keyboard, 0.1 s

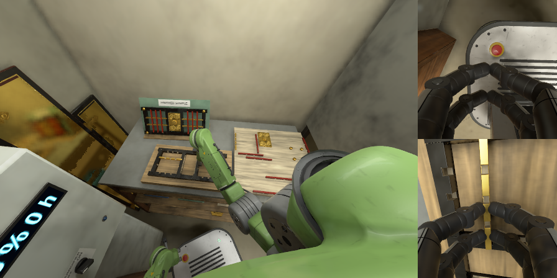R -19 679 406, 5 98 19, -13 19 -97, 1, tips 18 -9 146, 18 8 146, -18 9 146, -18 -8 146. L -194 1008 -18, 0 100 0, 92 0 38, 0, tips 18 9 146, 18 -4 146, -18 -6 146, -18 7 146. Base. Head -22 50. Camera 1500, 0 77 64, 100 0 0

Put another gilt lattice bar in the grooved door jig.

R> a1 x1
